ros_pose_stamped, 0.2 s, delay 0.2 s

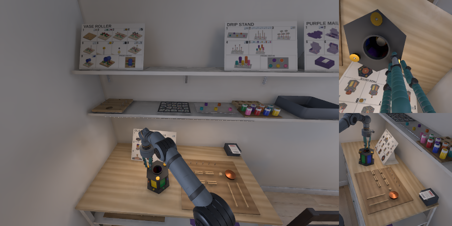R 601 359 154, 0 0 -100, -88 47 0, 32. Base. Camera 31 174 914, 88 5 -47, 5 -100 0
pose: {position: {x: 0.6008, y: 0.3586, z: 0.1539}, orientation: {x: 0.513, y: -0.859, z: -0.001, w: 0.001}}
gripper: {position: 0.0318}
base: {forward: 0.0000, left: 0.0000, turn_left: 0.000}

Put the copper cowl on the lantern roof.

pose: {position: {x: 0.6013, y: 0.3549, z: 0.1702}, orientation: {x: 0.513, y: -0.859, z: -0.001, w: 0.000}}
gripper: {position: 0.0719}
